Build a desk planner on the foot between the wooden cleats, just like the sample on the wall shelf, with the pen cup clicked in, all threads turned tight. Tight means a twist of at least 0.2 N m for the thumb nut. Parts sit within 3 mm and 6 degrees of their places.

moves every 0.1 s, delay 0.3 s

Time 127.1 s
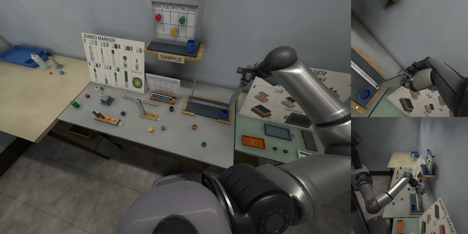C559 R577596350501600501528499596012t513527605i520551606m506552605r492535549e604572262 E488559

R499518499
R499512499
hold
hold
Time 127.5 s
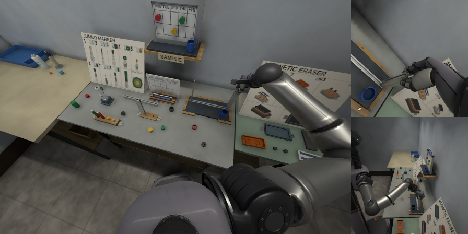C559 R577609350501600501528499596012t513527605i520551606m506552605r492535549e605574260 E488559

hold
R499500500t500505499i500497499
Rt500502500i500499500m500499500
Rt500499500i500501500m500501500
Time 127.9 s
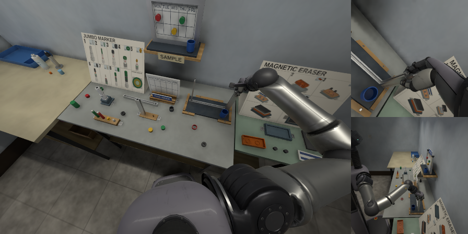C559 R577611350501600501528499596013t513526605i520551606m506552605r492535549e605575260 E488559

Rt500498500i500502500m500502500
Rt500497500i500503500m500504500
Rt500496500i500505500m500505500
Rt500495500i500506500m500505500r500499503
Rt500497500i500504500r500499504
Rr500499505
hold
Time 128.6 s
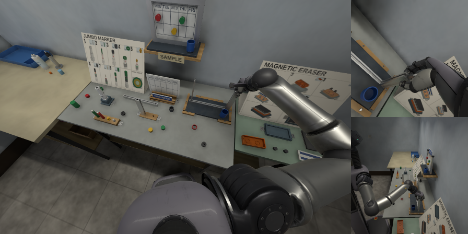C559 R577611350501600501528499596021t513522605i520556606m506557606r492535549e605575260 E488559

Rr500500502
Rr500500501
R499498499r500500501
R499494499
R499489499
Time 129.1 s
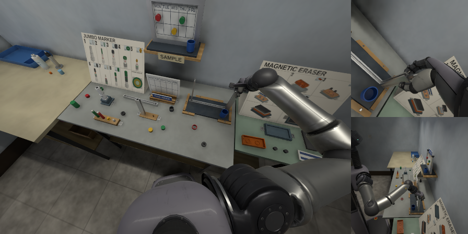C559 R577611350501600501528499596026t512520605i520559606m506559605r492534555e605575260 E488559

R499480500
R498472500
R495467500
R489467499500499500500t500499500m500501500
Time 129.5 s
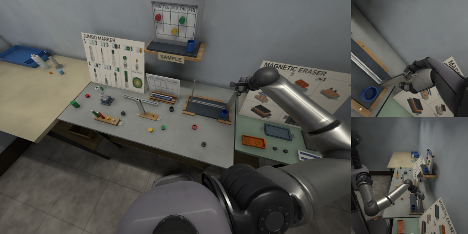C559 R577609350501600501528499596026t512520605i520559606m506559605r492534555e605575260 E488559

R475475498499498500500
R459484496500496500500
R445494495500495500500
R435500495500494500500
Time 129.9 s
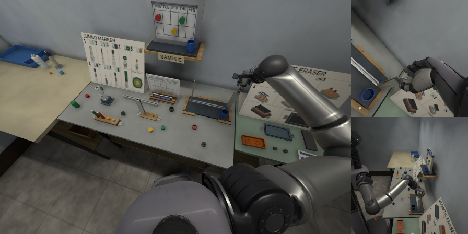C559 R575599350501600501528499596027t512520605i520559606m506559606r492534555e604573262 E488559

R430503494499494500500e486479532
R428505494499494500500
R427505493500494500500
R428505494500494501500
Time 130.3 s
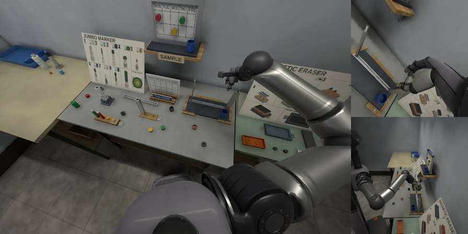C559 R557597349501600501522499598028t512519605i520559606m506560606r492534555e602567268 E488559

R429504494500494501500
R433504494500494501500
R446503495500495500500
R460502496500496500500
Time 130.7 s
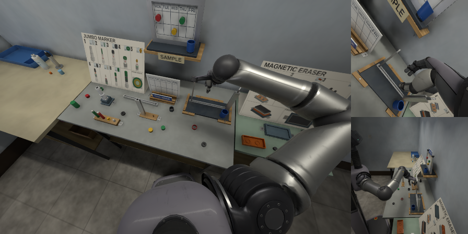C559 R531599346501600500515500599028t512519605i520559606m506560606r492534555e592557284 E488559

R477501497
hold
hold
hold
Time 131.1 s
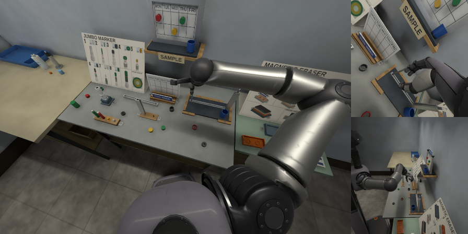C559 R516600345501600500510500599028t512519605i520559606m506560606r492534555e584552292 E488559

hold
B501502497
B504509486
B508519472
B513528458
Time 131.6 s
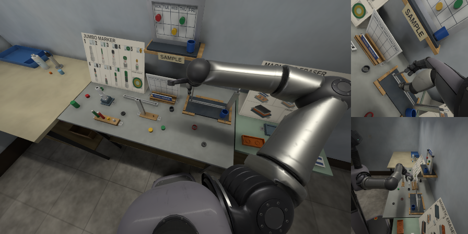C559 R515600345501600500510500600028t512519605i520559606m506560606r492534555e583552292 E488559

B517536446
B520542437
B522545431
R499500500 B523547428
